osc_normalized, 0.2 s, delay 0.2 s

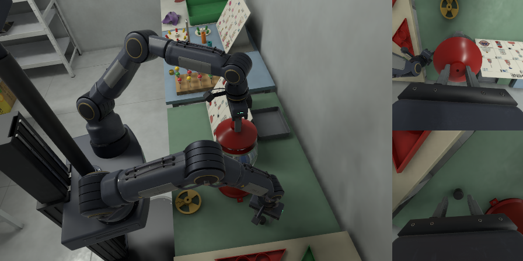R 564 -291 55, 0 0 -100, -69 72 0, 47. L 530 -84 386, 0 -1 -100, 18 98 -1, 37. Base. Camera 299 -638 1050, 11 65 -75, 96 -27 -10

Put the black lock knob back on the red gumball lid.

[0.003, 0.005, -0.099, 0.000, 0.000, 0.000, 0.15, 0.001, -0.001, -0.057, 0.000, 0.000, 0.000, 1.00, 0.000, 0.000, 0.000]
